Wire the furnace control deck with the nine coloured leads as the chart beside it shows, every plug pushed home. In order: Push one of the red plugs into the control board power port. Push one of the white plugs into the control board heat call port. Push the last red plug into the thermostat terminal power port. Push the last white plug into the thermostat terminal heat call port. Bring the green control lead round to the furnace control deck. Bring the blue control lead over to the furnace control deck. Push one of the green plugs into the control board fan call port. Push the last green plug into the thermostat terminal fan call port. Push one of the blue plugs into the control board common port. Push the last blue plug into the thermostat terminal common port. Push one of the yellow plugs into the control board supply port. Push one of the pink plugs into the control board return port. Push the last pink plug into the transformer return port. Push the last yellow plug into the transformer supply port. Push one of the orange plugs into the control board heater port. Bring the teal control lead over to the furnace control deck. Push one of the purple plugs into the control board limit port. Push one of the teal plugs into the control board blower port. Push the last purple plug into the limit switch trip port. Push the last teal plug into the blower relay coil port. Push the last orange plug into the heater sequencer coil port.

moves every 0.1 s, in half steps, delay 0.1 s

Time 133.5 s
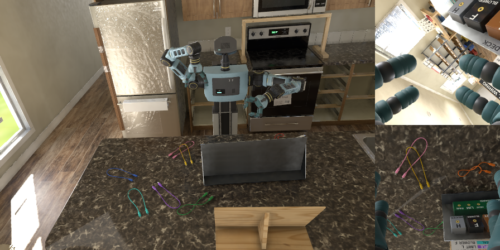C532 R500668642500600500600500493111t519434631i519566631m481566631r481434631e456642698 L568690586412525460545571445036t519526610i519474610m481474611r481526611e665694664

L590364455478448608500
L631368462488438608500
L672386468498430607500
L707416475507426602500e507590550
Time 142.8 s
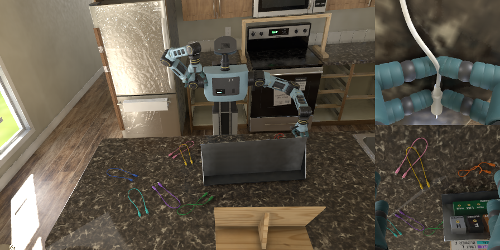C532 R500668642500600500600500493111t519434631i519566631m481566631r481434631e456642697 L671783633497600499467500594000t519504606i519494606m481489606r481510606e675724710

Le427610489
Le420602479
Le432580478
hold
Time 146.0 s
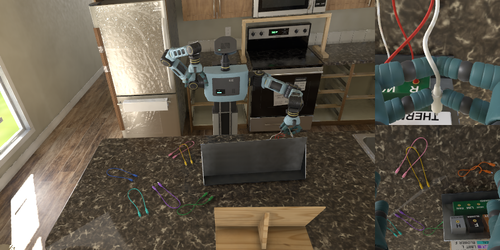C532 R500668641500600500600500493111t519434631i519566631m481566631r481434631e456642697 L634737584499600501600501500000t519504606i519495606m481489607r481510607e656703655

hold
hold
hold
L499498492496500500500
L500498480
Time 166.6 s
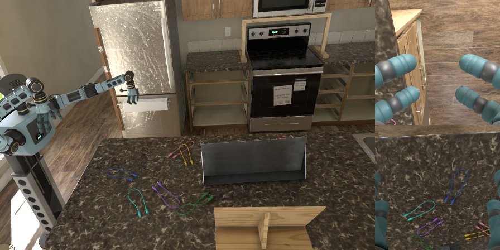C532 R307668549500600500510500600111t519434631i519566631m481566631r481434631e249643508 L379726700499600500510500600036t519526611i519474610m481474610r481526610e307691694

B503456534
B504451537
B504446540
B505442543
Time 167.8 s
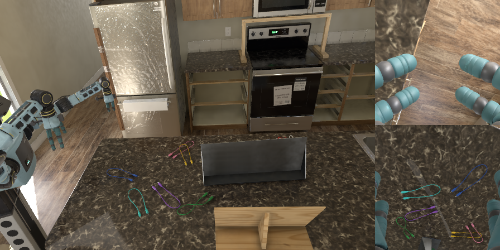C532 R334668511500600500469500595111t519434631i519566631m481566631r481434631e296642452 L340726679500600500469500595036t519526611i519474610m481474610r481526610e277691646

B506434550
B506436549
B506438547
B505441545
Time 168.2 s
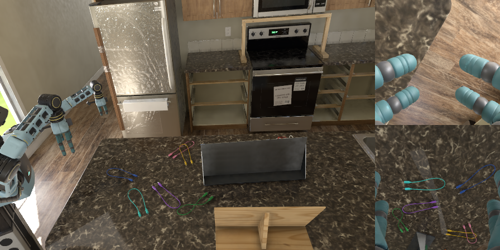C532 R348668500500600500455500589111t519434631i519566631m481566631r481434631e319642436 L329726667499600500455500590036t519526611i519474610m481474610r481526610e271691625

B505444542
B504448539
B504453536
B503458532
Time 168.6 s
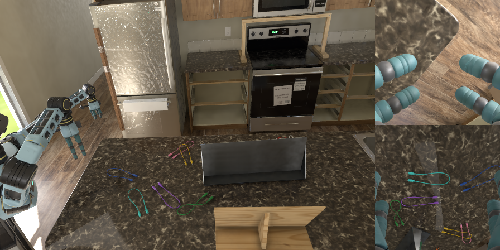C532 R361669493500600500444500583111t519434631i519566631m481566631r481434631e341642425 L321726656499600500445500583036t519526611i519474610m481474610r481526610e269691606

B503463528
B502468524
B502474520
B501480515
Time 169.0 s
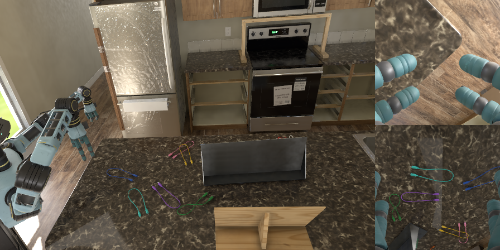C532 R370668489500600500438500578111t519434631i519566631m481566631r481434631e357642420 L316726649499600500438500578036t519526611i519474610m481474610r481526610e268691593

B501487510
B500493505
B501495505
B502488512
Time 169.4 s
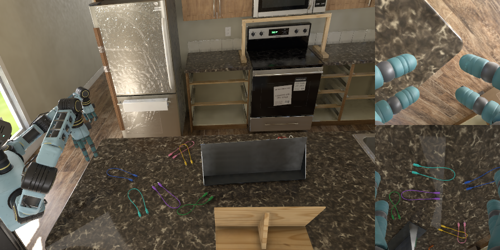C532 R373668488500600500436500577111t519434631i519566631m481566631r481434631e362642418 L315726646499600500436500577036t519526611i519474610m481474610r481526610e269691589

B504476525
B506464538
B509455549
B510447557
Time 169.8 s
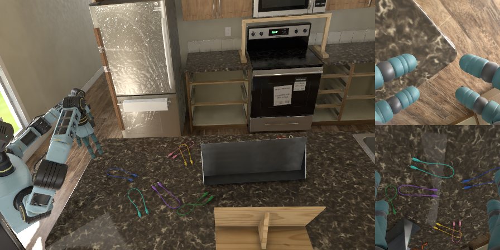C532 R379668490500600500429500571111t519434631i519566631m481566631r481434631e373643418 L307726642500600499429500571036t519526611i519474610m481474610r481526610e268691582

B511442561
B512441562
B512444561
B511449556
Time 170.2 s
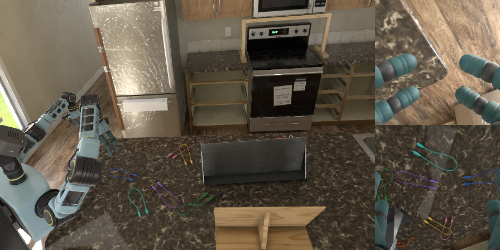C532 R394668494500600500417500556111t519434631i519566631m481566631r481434631e400642423 L296726630500600500417500556036t519526611i519474610m481474610r481526610e267691564

B509455548
B506465538
B504477525
B502489511
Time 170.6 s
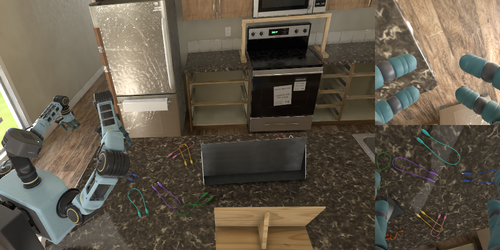C532 R405669499500600500410500545111t519434631i519566631m481566631r481434631e422642430 L289725621499600500411500545036t519526611i519474610m481474610r481526610e268691550

hold
hold
hold
hold
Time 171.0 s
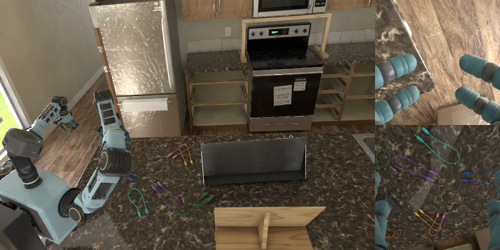C532 R404668500500600500410500544111t519434631i519566631m481566631r481434631e424642431 L287726621500600499410500544036t519526611i519474610m481474610r481526610e269691549

hold
hold
hold
hold
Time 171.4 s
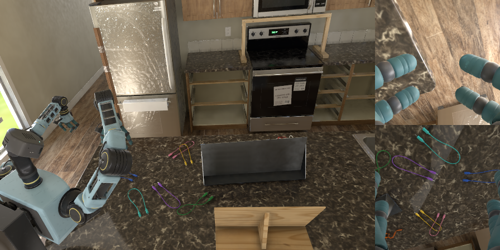C532 R405668499500600500410500544111t519434631i519566631m481566631r481434631e424642431 L288726620500600499410500544036t519526611i519474610m481474610r481526610e269691549

hold
B505498503
B512494507
B516492509
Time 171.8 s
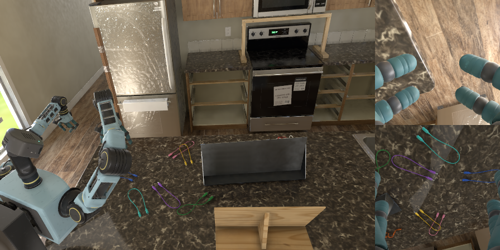C532 R405668500500600500410500543111t519434631i519566631m481566631r481434631e425642432 L287725621500600500410500543036t519526611i519474610m481474610r481526610e269691549

B512495506
hold
hold
hold
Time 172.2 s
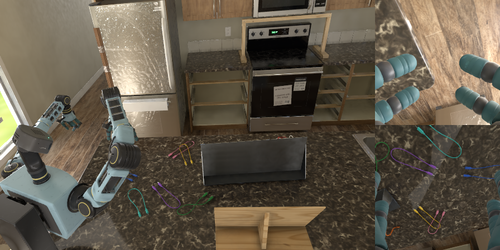C532 R410669507499600499409500542111t519434631i519566631m481566631r481434631e429642437 L290726625499600499409500542036t519526611i519474610m481474610r481526610e271691552

hold
hold
hold
hold
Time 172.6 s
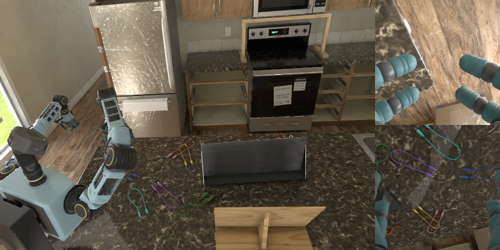C532 R407668505500600500409500542111t519434631i519566631m481566631r481434631e429642437 L288726623500600499409500542036t519526611i519474610m481474610r481526610e271691551

hold
hold
hold
hold
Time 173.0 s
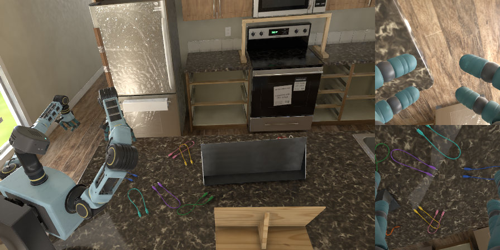C532 R408668505500600500409500542111t519434631i519566631m481566631r481434631e429642437 L288726623500600499409500542036t519526611i519474610m481474610r481526610e271691551

hold
hold
hold
hold
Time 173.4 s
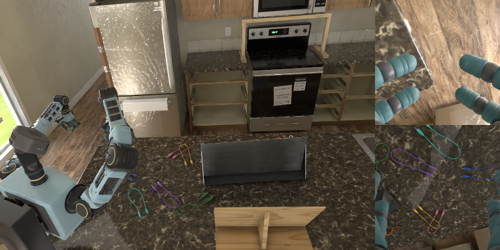C532 R408668505500600500409500542111t519434631i519566631m481566631r481434631e429642437 L288726624500600499409500542036t519526611i519474610m481474610r481526610e271691551

hold
hold
hold
hold
hold
